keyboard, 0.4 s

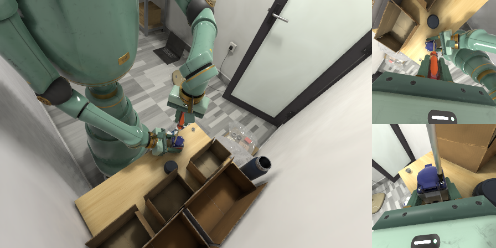R 99 692 347, 90 42 15, 16 1 -99, 51. L 79 460 322, -1 100 0, -95 -1 30, 23. Base. Camera 1461, 16 82 55, 98 -20 0

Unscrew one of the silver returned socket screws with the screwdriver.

R> x10 L> a2 w1 e51 x23
